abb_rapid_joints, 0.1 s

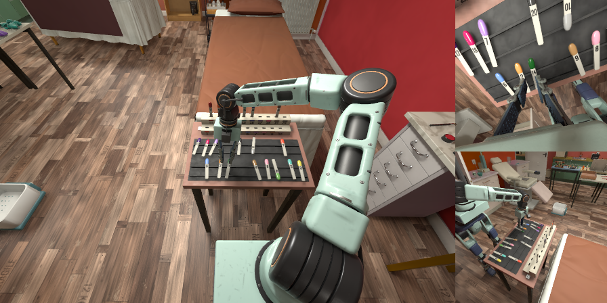R joints 33 72 73 106 113 -71 73, 448 142 69, -16 4 -99, -14 -99 -1, 24. Torso joints 438. Base. Camera -6 135 713, 61 0 -80, 0 -100 0
MoveAbsJ [33.2,72.3,73.2,106.0,113.3,-71.4,72.6], vmax, fine, tool0;
g_MoveTo 23.9;
Set_torso [438.1];
Set_base [0.0,0.0,0.0];

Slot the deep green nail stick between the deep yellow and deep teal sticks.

MoveAbsJ [32.7,76.1,71.9,101.5,118.3,-75.8,68.3], vmax, fine, tool0;
Set_base [0.1,0.0,0.0];
